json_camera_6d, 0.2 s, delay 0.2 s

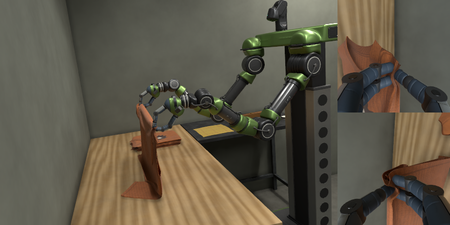R -171 -49 1857, -67 74 0, 68 61 41, 0, tips 0 -6 144, 12 6 146, -12 6 146. L -51 60 1257, -67 74 0, -73 -66 -17, 0, tips 0 9 146, 12 -8 146, -12 -8 145. Base. Camera 646, -12 -97 -20
{"right": {"position": [-0.171, -0.049, 1.857], "rotation": [-0.302, -0.275, 0.913, 0.680, 0.609, 0.408], "gripper": 0.000, "thumb": [0.000, -0.006, 0.144], "index": [0.012, 0.006, 0.146], "middle": [-0.012, 0.006, 0.146]}, "left": {"position": [-0.051, 0.060, 1.257], "rotation": [0.123, 0.117, -0.985, -0.733, -0.659, -0.170], "gripper": 0.000, "thumb": [0.000, 0.009, 0.146], "index": [0.012, -0.008, 0.146], "middle": [-0.012, -0.008, 0.145]}, "base": [0.000, 0.000, 0.000]}

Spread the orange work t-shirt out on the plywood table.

{"right": {"position": [-0.184, -0.047, 1.854], "rotation": [-0.301, -0.276, 0.913, 0.679, 0.610, 0.408], "gripper": 0.000, "thumb": [0.000, 0.024, 0.122], "index": [0.012, -0.019, 0.131], "middle": [-0.012, -0.018, 0.132]}, "left": {"position": [-0.064, 0.062, 1.254], "rotation": [0.124, 0.117, -0.985, -0.732, -0.659, -0.171], "gripper": 0.000, "thumb": [0.000, -0.025, 0.123], "index": [0.012, 0.018, 0.132], "middle": [-0.012, 0.017, 0.132]}, "base": [-0.012, 0.002, 0.002]}
